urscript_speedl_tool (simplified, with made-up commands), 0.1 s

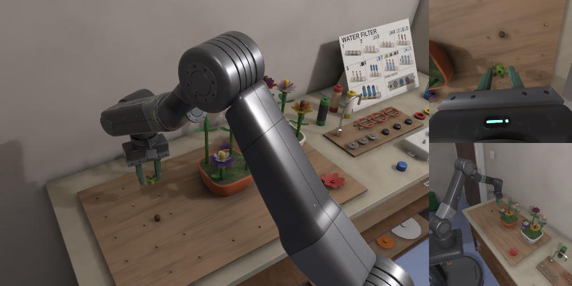R -179 682 743, -1 100 0, -91 -1 -43, 36. Base. Camera 794, 0 60 80, 100 0 0

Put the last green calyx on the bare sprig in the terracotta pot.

speedl(in_tool([-0.017, -0.106, -0.219, 0.00, 0.00, 0.00]), a=5)
rq_move(174)
set_base([0.000, 0.000, 0.00])
